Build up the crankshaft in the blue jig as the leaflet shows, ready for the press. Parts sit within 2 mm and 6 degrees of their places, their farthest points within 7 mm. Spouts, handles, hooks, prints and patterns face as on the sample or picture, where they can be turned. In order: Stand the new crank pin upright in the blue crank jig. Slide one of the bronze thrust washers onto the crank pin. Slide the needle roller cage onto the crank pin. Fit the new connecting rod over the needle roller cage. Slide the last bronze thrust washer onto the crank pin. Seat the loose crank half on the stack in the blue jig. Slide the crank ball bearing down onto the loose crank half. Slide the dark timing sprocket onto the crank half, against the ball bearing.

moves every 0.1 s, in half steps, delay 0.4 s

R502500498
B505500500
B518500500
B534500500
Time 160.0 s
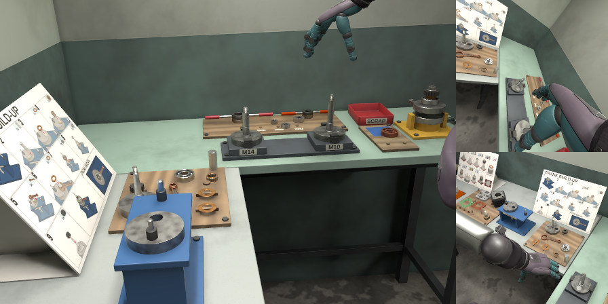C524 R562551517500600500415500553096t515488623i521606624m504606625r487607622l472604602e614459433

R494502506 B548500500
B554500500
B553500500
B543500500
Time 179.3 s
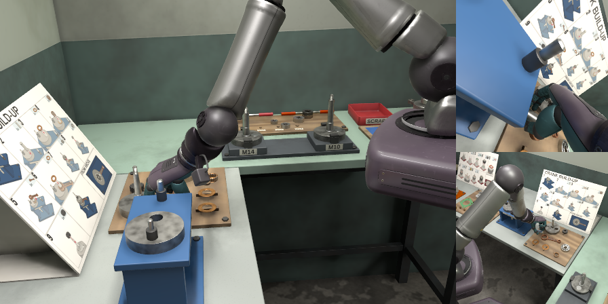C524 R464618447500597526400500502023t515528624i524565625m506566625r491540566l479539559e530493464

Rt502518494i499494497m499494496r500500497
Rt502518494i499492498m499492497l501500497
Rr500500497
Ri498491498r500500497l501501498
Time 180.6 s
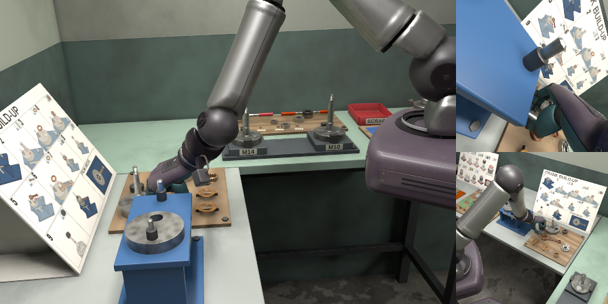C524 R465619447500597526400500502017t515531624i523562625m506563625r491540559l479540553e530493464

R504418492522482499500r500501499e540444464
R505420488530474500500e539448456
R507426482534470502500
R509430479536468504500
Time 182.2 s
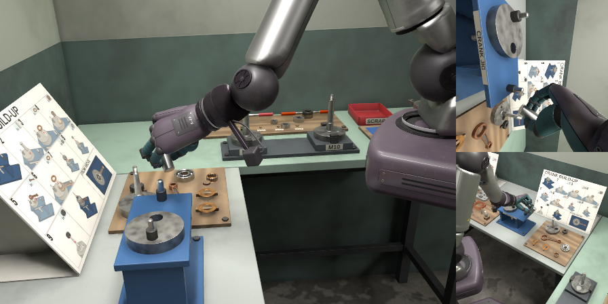C524 R468581433463565566412500452017t515531624i523562625m507563625r490542556l478542551e549471444

R522496431527468526500
R522502431524468527500
R522508433522468529500t500517495r500501500e446544465
R522512433522466529500
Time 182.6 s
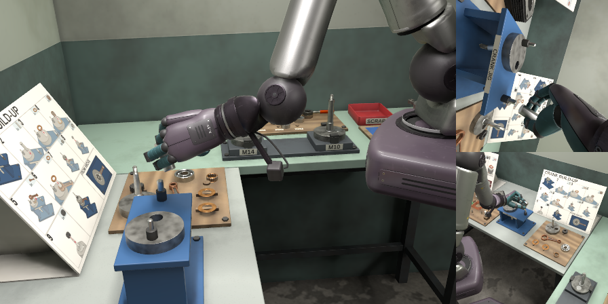C524 R470576422443547567424500435017t515531624i523562625m507563625r490542556l478542551e548472439

R520518435522466529500
R520524437520468529500
R517534443516474527500
R515540453511480523500
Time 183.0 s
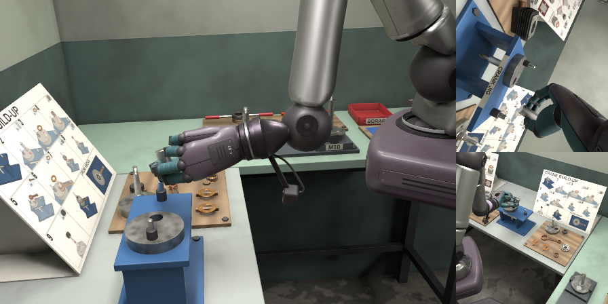C524 R473576409425527560438500422017t515531624i523562625m507563625r490542556l478542551e541477432

R510538471505486514500
R505530486
R504518498
hold
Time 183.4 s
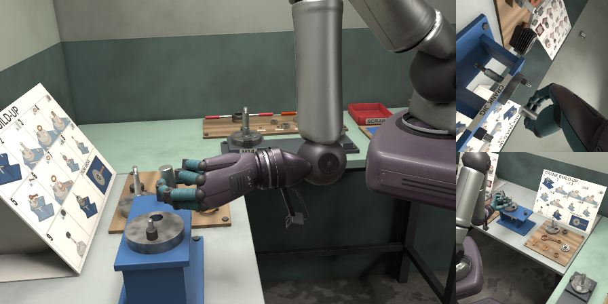C524 R475579398412507547453500412017t515531624i523562625m507563625r490543556l478542551e532487424

R502500500
hold
hold
hold
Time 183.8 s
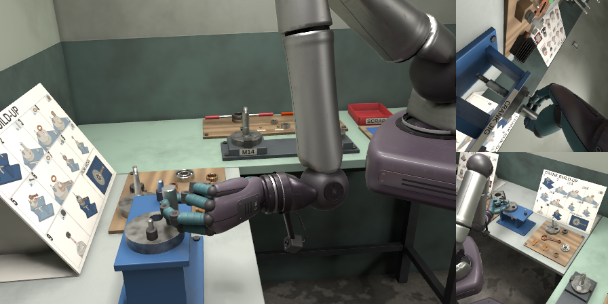C524 R476585394409500541459500409017t515531624i523562625m507563625r490543556l478542551e526496419

hold
R502502502502500502500
R502506502502500504500
R502510500
R502510500
R502506500
R502504502
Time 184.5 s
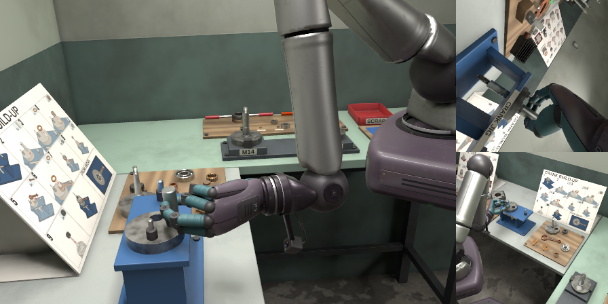C524 R476585394409500541459500409017t515531624i523562625m507563625r490543556l478542551e526496419

R502504500
hold
R502498500
hold
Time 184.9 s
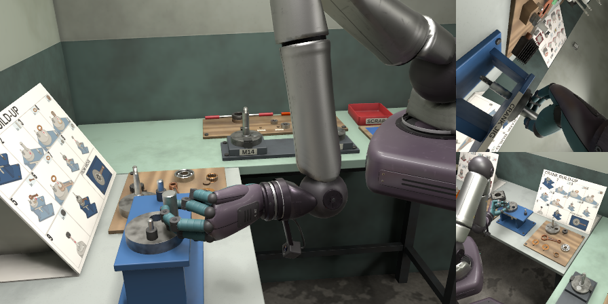C524 R476587394409498541459500409017t515531624i523562625m507563625r490543556l478542551e525499418

hold
hold
hold
hold
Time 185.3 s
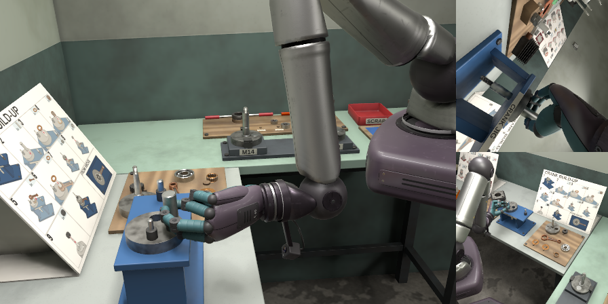C524 R476587394409498541459500409017t514531624i523562625m507563625r490543556l478542551e524499418

Rt502515495i499494498m499493497
R504498500t501506499i500497500m500497499
Rt500499500i500501500m500501500
Rt499497500i500503500m500503500
Rt499496500i500505500m500505500
Rt500494500i500507500m500506500r500499502l500500502
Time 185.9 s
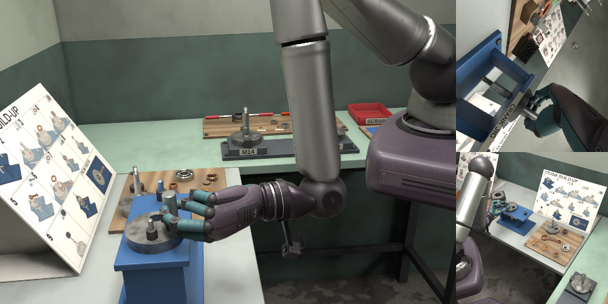C524 R476587394409498541459500409017t514531624i523562625m506563625r490543556l478542551e524499418

Ri500505500r500498506l500499503
Rt501497500r500499505l501498506
Rr500499503l500499503
Rr500500502
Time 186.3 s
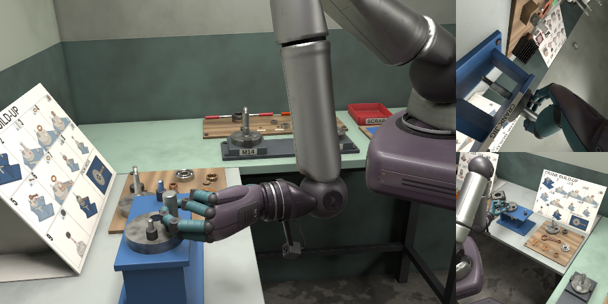C524 R476587394409498541459500409023t514528624i523565625m506566625r490543556l478542551e524499418

R502494500r500500502l500500502
R502486500r500500502l500500502
R502474500r500500502
R502464502495500490500r500500502l500500502
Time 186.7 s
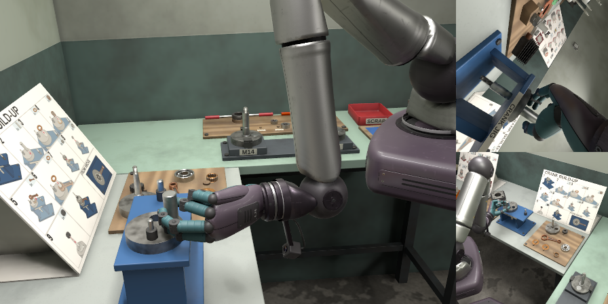C524 R476587394409498541459500409032t515523624i523570625m506570625r490541562l478540556e524499418

R502460502489498477500
R502458502484494465500r500499501
R504462502480492459500r500499501
R502462502480492457500l501499501
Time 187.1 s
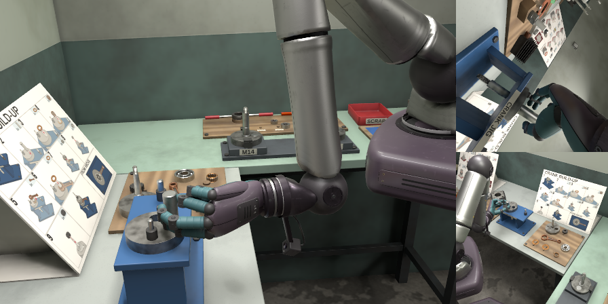C524 R476584394409498541459500409032t515523624i523570625m506570625r490541564l478540558e526497418

R502464504481494455500
R500462504483494455500
R502462502483492455500
R500464502483492455500
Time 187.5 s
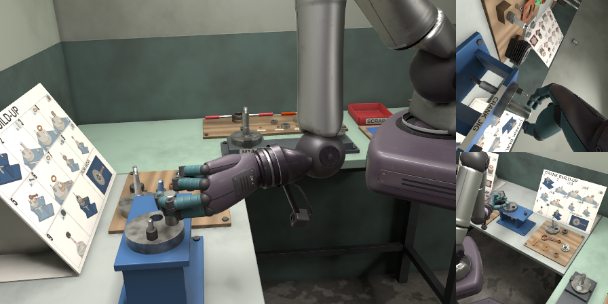C524 R476579394409517538461500408032t515523624i523570625m506570625r490540566l478540559e535483427

R500464502483492455500
R498466504483492453500
R498466504485492453500
R498466506485494453500
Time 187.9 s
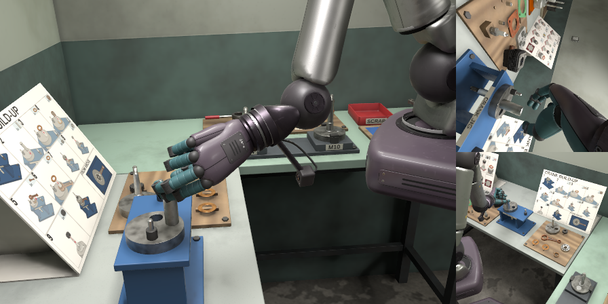C524 R476574394417547531465500406032t515523624i523570625m506570625r490540566l479539560e551470437

R498468506487494453500
R496470506487494455500
R496476506486494457500t500503500i500498500m500498500
R496490506486492457500t501504500l500500499
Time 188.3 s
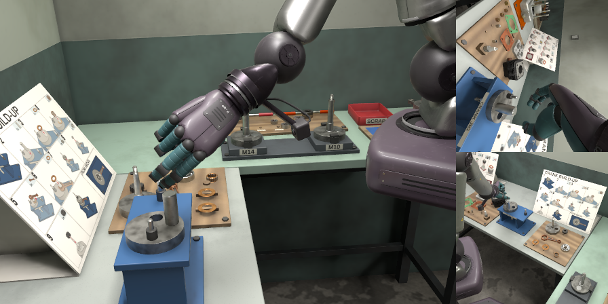C524 R476569394432570522469500405032t515523624i523570625m506570625r490540566l479539560e563464444

R496506504487492455500t500502500e451532543
R496520504487492453500t500505499i500498499m500498499
R494524504487494453500t500499500i500499500m500499500
R496526504489494453500t500499500l500500501
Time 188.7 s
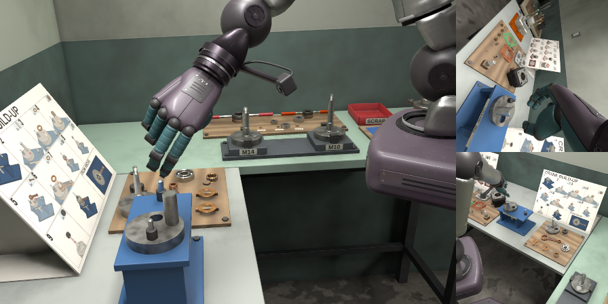C524 R475565394452587514472500404030t515524624i523569625m506569625r490540566l479539560e563466455

R496526504489494453500m500501501
R498526502490494463500
R500524502494496474500
R502516500
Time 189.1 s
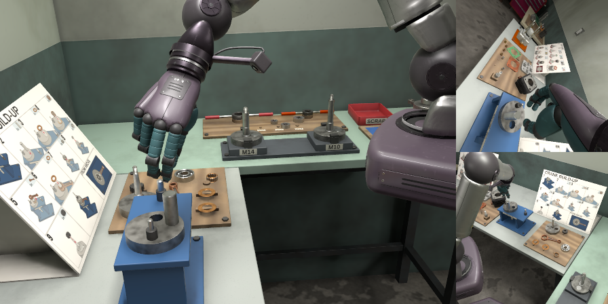C524 R475568394478597505477500403025t515527624i523567625m506567625r490540566l479539559e554472462

hold
hold
hold
R502508502
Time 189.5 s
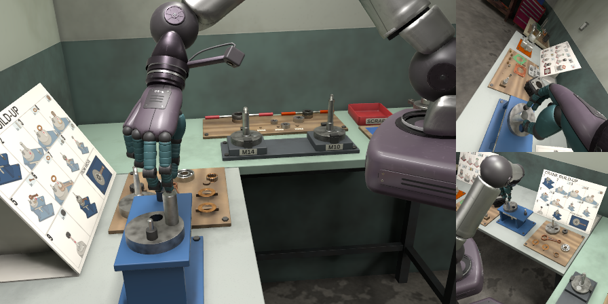C524 R475573395499600500480500402027t515526624i523568625m506568626r490540566l479539560e544479464

R502518502
R502530502
R502534500
R502532500
R502524500t500504500i500496500m500494500
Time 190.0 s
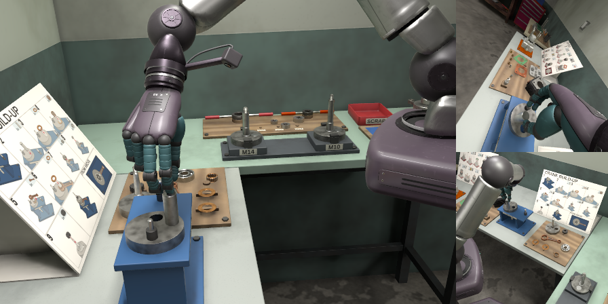C524 R475574394500600500480500402027t515526624i523568625m506568626r490540566l479539560e543480464

R502514502
Rt500504500i500495500m500494499
Rt500504500i500495500m500494499
R504500500i500495500m500497500
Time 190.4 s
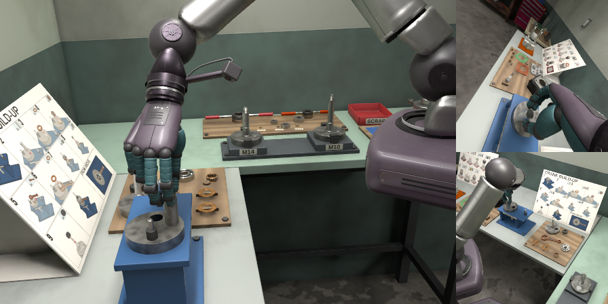C524 R475579394500600500480500402027t515526624i523568625m506568626r490540566l479539560e540483465

Rt500499500i500497500m499500500
Rt500504499i500499499m500499499l500500499
Rt501509498i499497499m500496498r500500497l501500497
R502496500t501508498i500498499m500497499
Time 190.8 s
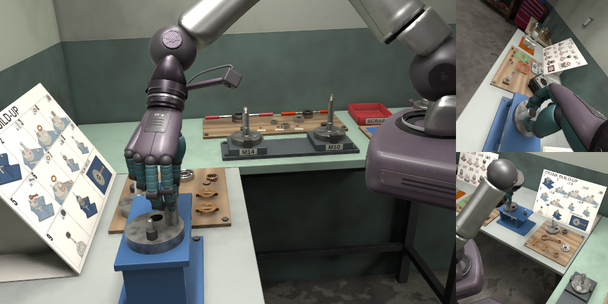C524 R475581395500600500480500402018t515529624i523562625m506562625r490540566l479539560e539484465

R500486502i499497499m500496499r500500497
R494476506500504500500r500500497l500500497
R477476515500510502500i499496499r500500497
R463482524500514502500r500500497
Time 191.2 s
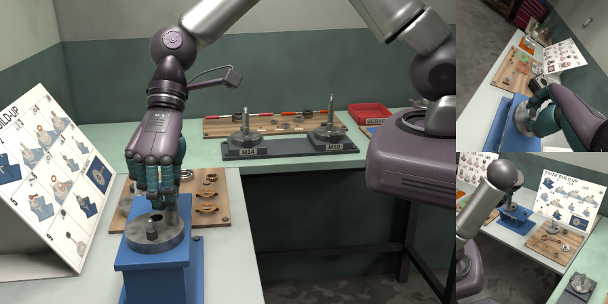C524 R475582395500600500480500402016t515530624i524561625m506561625r490540565l479539559e539484465

R463496524500514502500r500501497l500501498
R475506517t500508498i500495499m500496498
R490508507t500509498m500495498r500501498l501501498
R498504502500502500500r499501498l500501498
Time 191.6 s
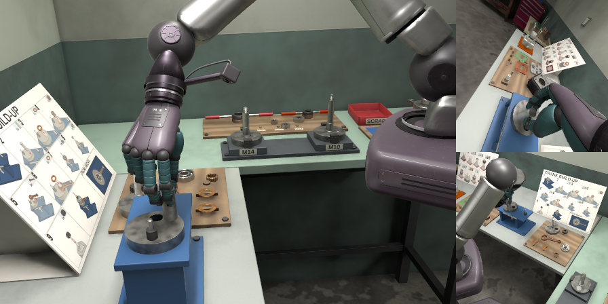C524 R473579395500600500478500402016t515531624i523562625m506561625r490540561l479539555e540483465

Rt501510497
hold
Rr500501499l500501499
hold
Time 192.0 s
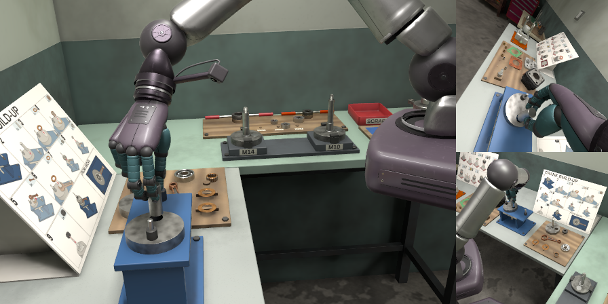C524 R468580398499600500472500404015t515530624i524561626m506561625r491541558l479540553e539484465

R504500502498500502500
R504502504494500502500
R504506506
R502506504
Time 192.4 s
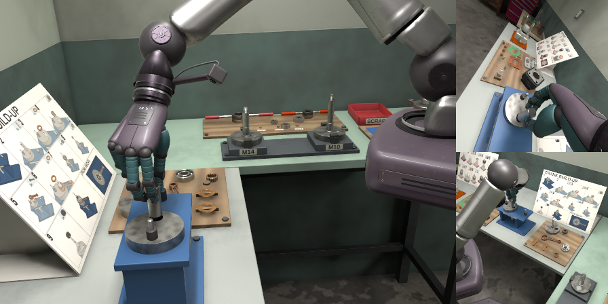C524 R468580398499600500472500404015t515531624i524561626m507561625r490542557l478541551e539484465

R502504502
hold
R504500500
R504500500
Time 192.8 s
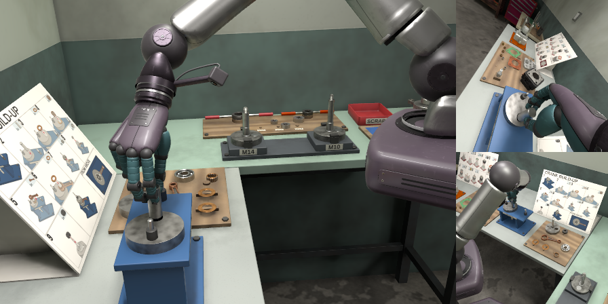C524 R468581399499600498472498404015t515531624i524561626m507561625r490542556l478542551e538485467

hold
R502500500t501509498i498495498r500501499
R502502500
R502506502
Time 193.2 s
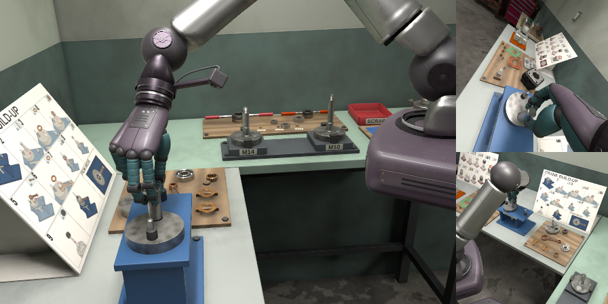C524 R467581399499600498472497404015t515531624i524561626m507561625r490542556l478542551e538486467

R504508502
R502498500
R504496500
hold
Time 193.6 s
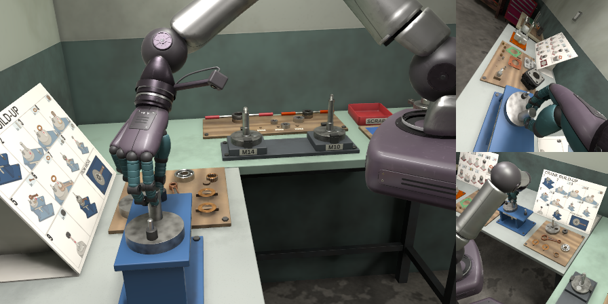C524 R467582399499600498472497404015t515530624i523561625m507560625r490543556l478542551e538486467

hold
hold
hold
hold
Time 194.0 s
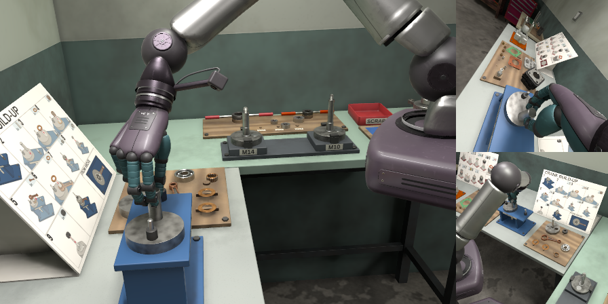C524 R468582399499600498472498404015t515530624i523561625m507560625r490543556l478542551e538486467

Rt501504499i500498499m500498499
Rt500499500i500501500m500501500
Rt500498500i500502500m500503500
Rt500497500i500503500m500503500
hold
R502498502i500502500m500503500r500500501
Rt500501500i500502500r500499502l500499501
Rt500501500r500498506l501498505
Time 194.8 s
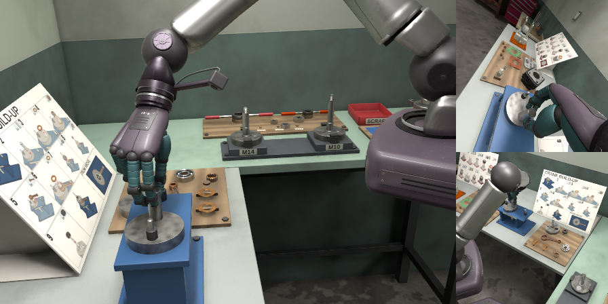C524 R468582399499600498472497404018t515529624i523562625m507562625r490543556l478542551e538486467

Rr500499504l500498504
Rr500499503l500500504
R504488500r500498504l500499504
R504474500t500501500m500499500r500499505l501499504
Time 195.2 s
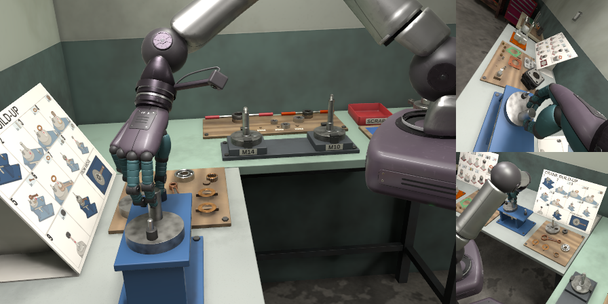C524 R468582399499600498472497404023t515527624i523565625m507565625r490542557l478541551e538486467

R504464500t500505500i500496500m500495500l501499503
R502462500
R502470500t500505500i500496500m500495500
R502484498502500500500t500504500i500495500m500495500
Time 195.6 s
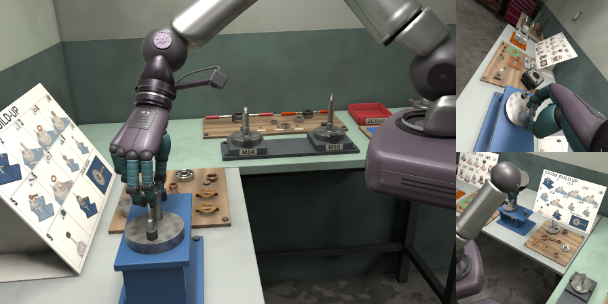C524 R468581399499600498472497404023t515528624i523566625m507566625r490540563l478539557e538486467

R504494498504500502500t500504500m500495500
R504500498506500502500t500504500i500495500m500495500
R504500498506500504500t500504500i500495500m500494500
R502500500506500504500t500504500i500495500m500494500
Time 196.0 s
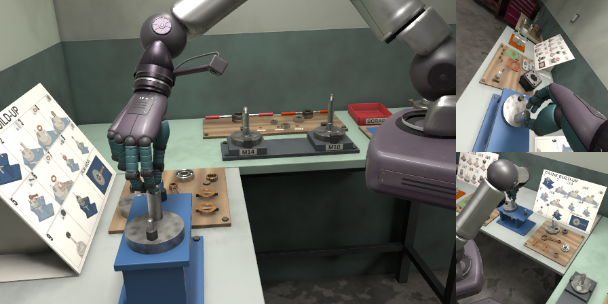C524 R468576399499600498472498404013t515533624i523562625m507560625r490540566l479539559e540484467

R502500500506500504500t500505500i500495500
R502500498t499505500i500495500
R504502498504500502500t500503499i500498499m500498499
R504502498506500504500t501510496i499495498m499495497r500500499l500501498
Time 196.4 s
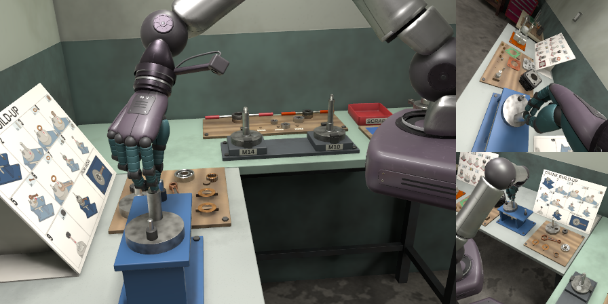C524 R468576398497600501472500404002t515538624i524556626m507553626r490540566l479539559e541482465

R504504500t501508497m499496498r500500497l501500497
R504506500t500504499i499498500m499498499l501500497
R502514500m500498499r500500497l500500498
R502522502r500501498l500501498
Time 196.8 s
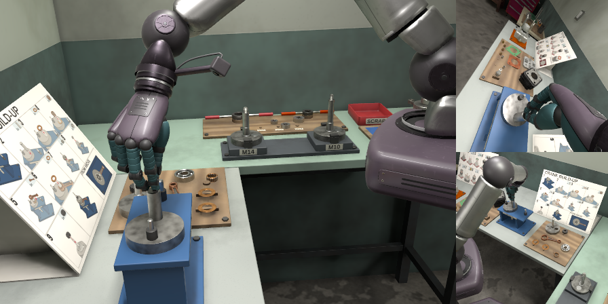C524 R467576398496600503472502404000t515541625i524551626m507551626r490540566l479539559e541481464

R502530502
R504536504t501508497i500497498m500497498
R504542504t502515494i499494497m499493496r499501499
R504544504t502521491i498492496m499491495r499501498l500501498
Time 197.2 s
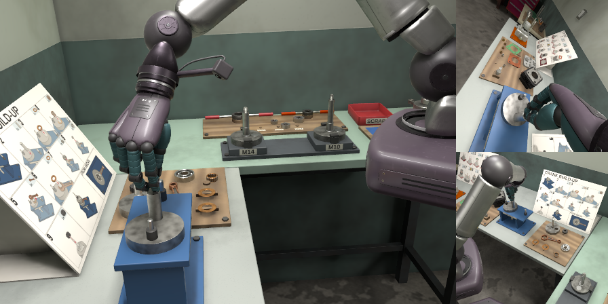C524 R468577398494600505472503404000t515541624i523550625m506550625r490540562l479539556e541481463

R502540504r500500497
R504538504r500501497l500501498
R504540504r500501497l500501498
hold
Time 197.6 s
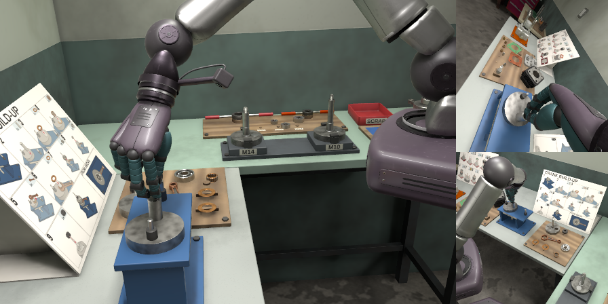C524 R468580398494600505471503404000t515543624i523549624m506549624r490541561l479540555e540482463

hold
R504518504t503518492m499493496r500501499l500500499
R504498502t502511496i499498499m499498498r500500502l501499501
R504484502t501499499i501506500m500506500r500499504l501499503
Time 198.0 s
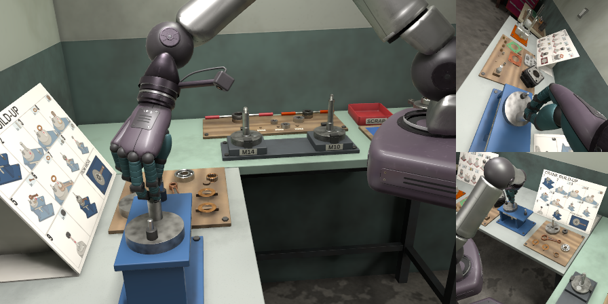C524 R467581398493600505471503404000t514543624i523549624m507549624r490542557l478542552e539483463

R504474502t500491501i502511502m500510501r500498508l501498505
R504474500t500490501i501509501m500509501
Ri500506501r500499505
Rl500500502
hold
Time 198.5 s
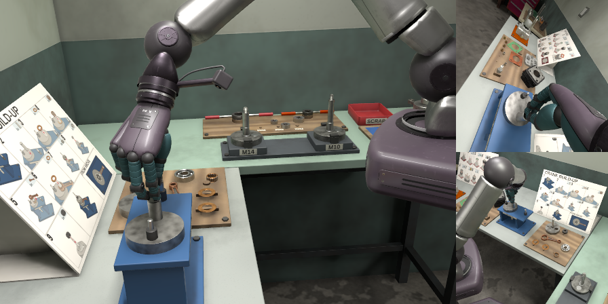C524 R467580398494600506472504404000t515543623i523551625m506551624r490542558l479541553e540483463

Rl500500502
hold
Rt500495501i500507501m499497498
Rt499482503i498521503m499487485
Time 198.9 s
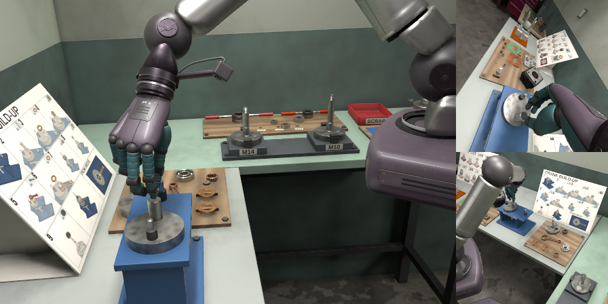C524 R468577398494600505472503404012t515534624i524560626m506560625r490540566l479540558e541481463

Rt500466501i496534501m499482467
Rt500462498i493536497m500489459l500499501
Rt501471496i493525495m501497469
Rm501500484
hold
Rm500500496
